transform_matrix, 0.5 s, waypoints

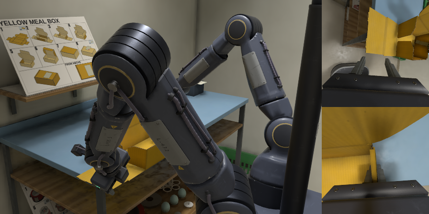R 540 -237 844, 37 0 -93, 1 -100 0, 9. L 412 144 861, 34 -54 -77, 1 -81 58, 56. Base. Camera -161 714 1346, 56 -77 -31, -81 -59 1
right matrix: 0.928 0.006 0.372 0.540 0.005 -1.000 0.003 -0.237 0.372 -0.001 -0.928 0.844; gripper: 0.009
left matrix: 0.939 0.011 0.343 0.412 0.208 -0.812 -0.545 0.144 0.272 0.583 -0.765 0.861; gripper: 0.056
base: 0.000 0.000 0.000

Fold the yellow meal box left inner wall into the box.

right matrix: 0.928 0.004 0.373 0.539 0.004 -1.000 0.003 -0.237 0.373 -0.001 -0.928 0.833; gripper: 0.000
left matrix: 0.844 0.009 0.536 0.395 0.358 -0.753 -0.552 0.157 0.398 0.658 -0.639 0.813
